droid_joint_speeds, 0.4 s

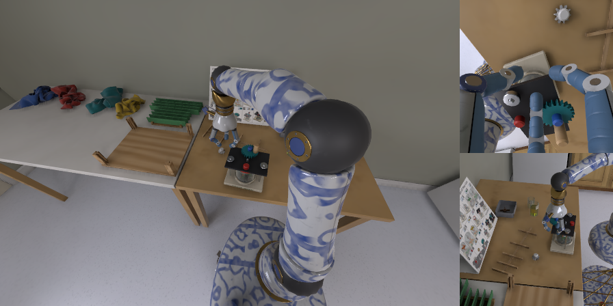R joints -21 16 12 91 -3 73 91, 445 225 169, 0 0 -100, 52 -85 0, 37, tips 0 -27 146, 23 13 147, -23 13 147. Torso joints 405. Base. Camera 16 160 624, 63 7 -77, 11 -99 0

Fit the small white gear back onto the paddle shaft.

[0.12, 0.37, 0.20, -0.36, -0.16, 0.02, -1.37, 0.74, 0.000, 0.000, 0.000, 0.000, 0.000, 0.000, 0.000, 0.000, 0.000, 0.000, 0.000, 0.000, 0.000]
